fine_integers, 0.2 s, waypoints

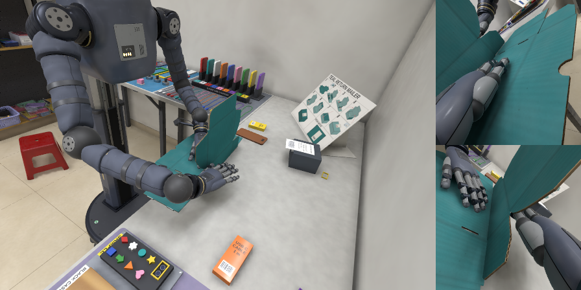R 572 -104 860, 5 38 -93, 12 92 38, 29, tips 54 105 74, 26 144 96, 5 154 102, -17 145 97, -40 122 87. L 422 35 802, 25 -26 -93, -62 69 -36, 31, tips 56 -104 75, 27 -144 95, 5 -155 100, -17 -146 97, -40 -123 85. Base. Camera 818 -592 1414, -38 74 -56, 85 52 12
57155,-10433,86034,1924,30507,6015,2893,5368,10477,7382,2640,14383,9633,459,15356,10174,-1737,14496,9687,-3984,12159,8707,42202,3463,80180,-10606,27613,-5125,3080,5582,-10375,7464,2746,-14429,9515,470,-15480,10034,-1748,-14559,9686,-4009,-12269,8531,0,0,0

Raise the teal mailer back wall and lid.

54231,-10366,84935,1306,30603,6024,2991,5807,10339,7309,2646,14394,9621,460,15345,10219,-1739,14496,9684,-3996,12310,8485,42043,3578,79538,-10712,27903,-4644,2679,5524,-10289,7550,2694,-14235,9706,475,-14805,10803,-1745,-14167,10076,-4014,-12257,8550,-1,0,0
